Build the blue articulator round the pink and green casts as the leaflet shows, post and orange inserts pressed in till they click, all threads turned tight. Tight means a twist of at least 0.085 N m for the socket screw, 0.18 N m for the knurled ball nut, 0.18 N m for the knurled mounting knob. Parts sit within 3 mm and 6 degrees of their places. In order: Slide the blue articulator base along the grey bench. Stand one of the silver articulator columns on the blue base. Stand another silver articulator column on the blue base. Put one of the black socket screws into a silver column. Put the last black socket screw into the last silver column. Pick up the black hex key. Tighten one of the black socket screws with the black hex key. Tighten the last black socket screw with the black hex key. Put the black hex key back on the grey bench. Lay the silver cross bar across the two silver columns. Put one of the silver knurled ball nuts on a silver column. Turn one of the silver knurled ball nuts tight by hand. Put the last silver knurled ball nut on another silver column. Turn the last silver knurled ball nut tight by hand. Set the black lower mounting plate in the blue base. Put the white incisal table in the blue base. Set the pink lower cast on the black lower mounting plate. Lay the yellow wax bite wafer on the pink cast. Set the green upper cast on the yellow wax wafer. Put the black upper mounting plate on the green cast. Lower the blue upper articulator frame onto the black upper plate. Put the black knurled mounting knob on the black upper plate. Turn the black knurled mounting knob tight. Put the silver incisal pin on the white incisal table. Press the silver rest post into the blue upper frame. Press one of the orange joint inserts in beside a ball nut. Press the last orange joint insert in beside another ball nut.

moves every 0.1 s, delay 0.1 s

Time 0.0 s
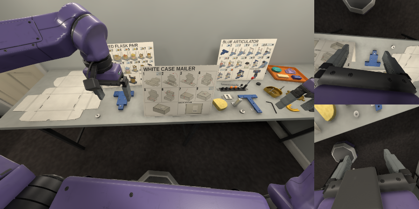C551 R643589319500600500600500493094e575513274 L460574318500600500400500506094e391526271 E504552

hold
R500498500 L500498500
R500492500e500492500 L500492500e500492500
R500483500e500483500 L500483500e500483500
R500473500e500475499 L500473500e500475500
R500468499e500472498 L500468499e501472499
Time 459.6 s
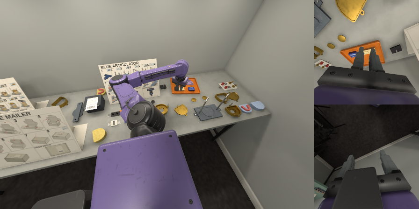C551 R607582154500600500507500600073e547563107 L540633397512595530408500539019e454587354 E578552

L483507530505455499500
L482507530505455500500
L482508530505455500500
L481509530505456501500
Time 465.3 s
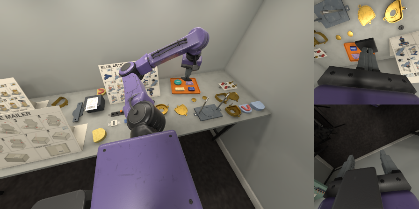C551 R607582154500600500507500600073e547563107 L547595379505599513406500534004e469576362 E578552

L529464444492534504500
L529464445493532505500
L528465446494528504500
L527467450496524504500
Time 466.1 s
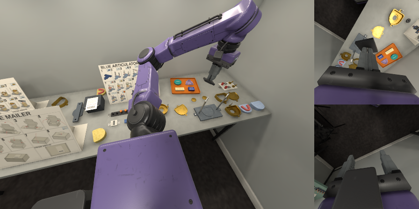C551 R607582154500600500507500600073e547563107 L563575349500600501437499578004e491561366 E578552

hold
hold
hold
hold
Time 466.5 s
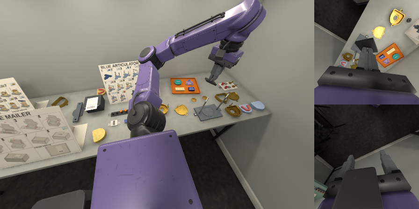C551 R607582154500600500507500600073e547563107 L563575349500600500438500579004e492561365 E578552

B495500506
B486500517
L498499500 B475499532
R495498501 L494498501 B465499544
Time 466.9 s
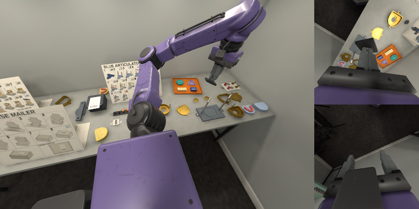C551 R607583154500600500507500600073e546563107 L563575349499600500438500579004e493561366 E578552

R495497502 L493498501 B456498555
B449497564
L497499499 B443496574
B438496578
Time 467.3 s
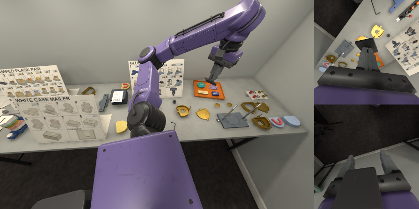C551 R607582154500600500507500600073e547563107 L563575349500600500438500579004e491561365 E578552

L498499500 B435495580
R498500499 B434495583
B434495583
B437495578
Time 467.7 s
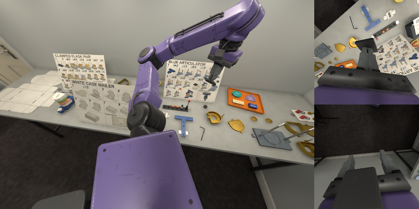C551 R608582154500600500507500600073e548563107 L563575349500600500438500579004e492561365 E578552

B441496573
B447497565
B455497556
L503500498 B464498547
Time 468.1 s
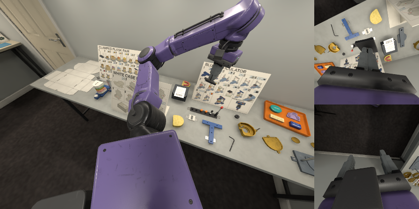C551 R608582154500600500507500600073e548563106 L563575349500600500438500579004e497561365 E578552

B473499534
R503501499 B483499518
L504501498 B494499510
R502501497 B501499511
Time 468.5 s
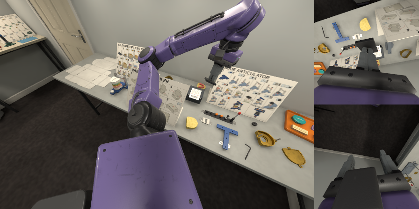C551 R608582154501600500507500600073e549563107 L563574349501600500438500579004e493561365 E578552

L505501499 B504499523
R502500501 L502501501 B506500539
R500499503 L498500503 B508500553
B510500564
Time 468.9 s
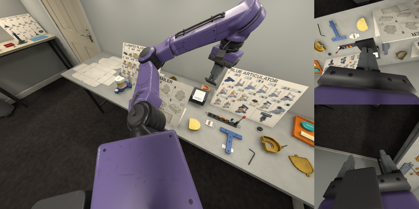C551 R607582154500600501507499600073e547563107 L563575349500600500438500579004e492561366 E578552

R500500503 B511500573
L500500500 B512500579
L500500500 B513500582
L499500500500499500500 B513500583
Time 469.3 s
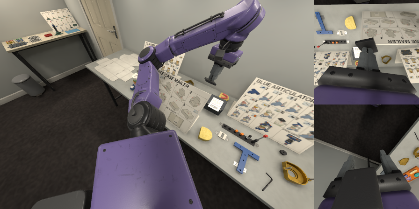C551 R607582154500600500507500600073e547563107 L563575349500600500438500579004e491561366 E578552

B513500582
B512500579
B511500571
B509500561
